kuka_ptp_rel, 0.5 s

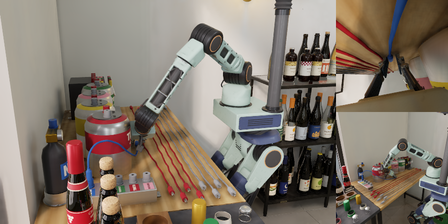R joints -45 58 -22 93 -30 60 -43, 504 42 23, 4 -77 -64, 100 6 0, 27. Torso joints 325. Base. Camera 671 1325 551, -22 -93 -29, -97 23 0

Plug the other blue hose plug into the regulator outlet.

PTP_REL {A1 0.12, A2 -0.15, A3 0.00, A4 0.04, A5 0.13, A6 -0.07, A7 0.14}
GRIP(0.3)
